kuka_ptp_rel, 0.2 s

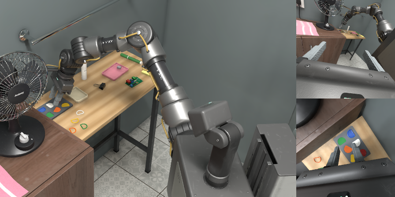R joints -27 124 -1 85 -34 29 -87, 526 -636 75, 38 6 -92, 36 -93 8, 36. L joints 72 62 -65 144 -18 4 -82, 372 81 202, 11 -99 -10, -99 -12 11, 110. Torso joints 490. Camera 401 718 1252, -14 -74 -65, -99 12 8

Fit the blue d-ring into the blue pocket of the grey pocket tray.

R: PTP_REL {A1 3.65, A2 5.69, A3 -0.56, A4 10.07, A5 -5.74, A6 -11.04, A7 5.39}
R: GRIP(59.5)
L: PTP_REL {A1 0.10, A2 -0.18, A3 -0.01, A4 -0.01, A5 -0.12, A6 -0.15, A7 0.10}
